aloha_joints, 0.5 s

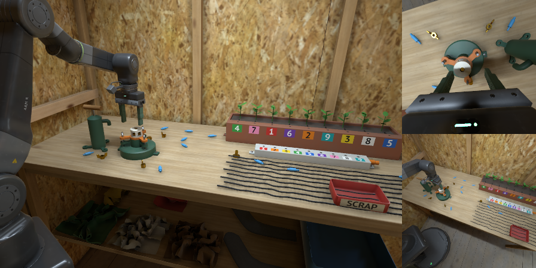R joints -26 35 71 0 74 8, 573 184 998, -1 1 -100, -31 95 1, 73. Torso joints 412. Base. Camera 32 -677 1341, 69 62 -38, 67 -74 0
[-0.460, 0.619, 1.236, 0.009, 1.287, 0.144, 0.66, 0.412, 0.000, 0.000, 0.000]

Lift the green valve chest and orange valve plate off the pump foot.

[-0.433, 0.630, 1.242, 0.002, 1.267, -0.033, 0.66, 0.412, 0.000, 0.000, 0.000]
